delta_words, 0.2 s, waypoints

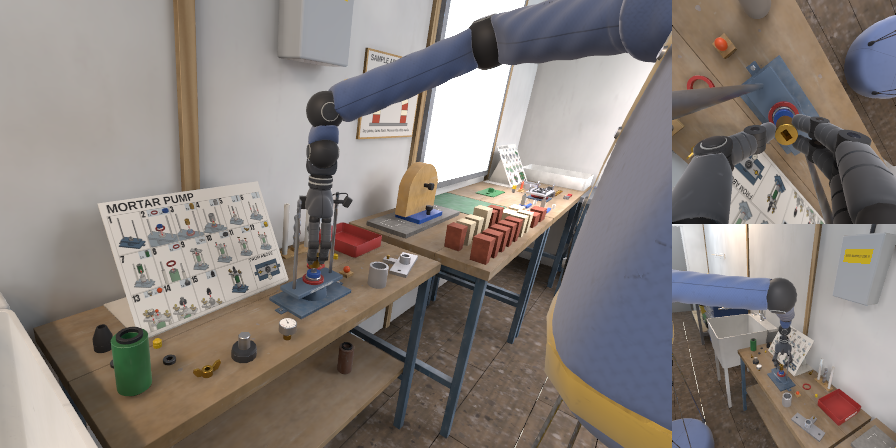R -18 399 907, 0 100 -1, 19 -1 -98, 19, tips 0 -21 176, 15 20 178, -15 22 178. Base. Camera 528, 3 33 94, 100 -9 0

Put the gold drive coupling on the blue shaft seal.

R down 1 away 2 tipaway 0 close 15t500509497i500494498m500492498 B500500500
